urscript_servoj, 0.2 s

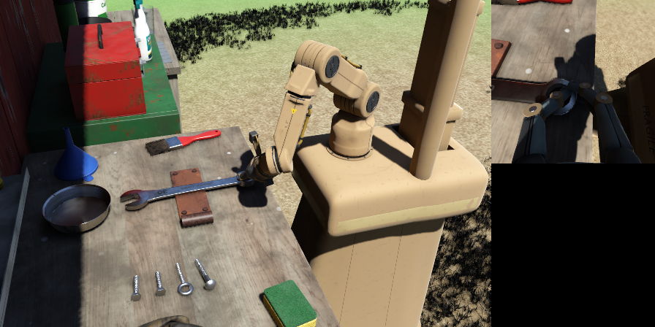R joints -32 44 114 151 -71 79, 314 -15 904, 4 -74 -67, -98 -15 11, 0, tips 0 -10 121, 10 0 121, -10 7 124. Torso joints 458. Camera 585 923 1612, -21 -79 -57, -97 26 0
servoj([-0.5544, 0.7732, 1.9861, 2.6430, -1.2461, 1.3866])
rq_move(255)
set_thumb([0.000, -0.010, 0.121])
set_index([0.010, 0.000, 0.121])
set_middle([-0.010, 0.007, 0.124])
set_torso([0.458])

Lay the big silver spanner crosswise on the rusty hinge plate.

servoj([-0.5455, 0.7608, 1.9938, 2.6406, -1.2286, 1.3698])
rq_move(253)
set_thumb([0.000, -0.011, 0.121])
set_index([0.010, 0.001, 0.121])
set_middle([-0.010, 0.008, 0.124])
